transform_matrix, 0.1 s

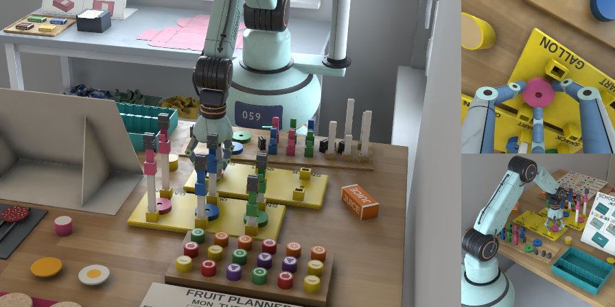R 530 -28 31, 1 -1 -100, 2 100 -1, 47, tips 0 -31 146, 28 16 146, -27 16 146. Base. Camera 1990 338 862, -87 -19 -46, -22 98 1
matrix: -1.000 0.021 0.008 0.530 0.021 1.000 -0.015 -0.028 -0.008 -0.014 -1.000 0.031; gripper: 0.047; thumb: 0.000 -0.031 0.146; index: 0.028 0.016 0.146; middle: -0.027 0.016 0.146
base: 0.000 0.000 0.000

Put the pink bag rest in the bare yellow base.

matrix: -1.000 0.021 0.008 0.530 0.021 1.000 -0.015 -0.028 -0.008 -0.015 -1.000 0.027; gripper: 0.032; thumb: 0.000 -0.026 0.144; index: 0.021 0.013 0.144; middle: -0.020 0.012 0.144
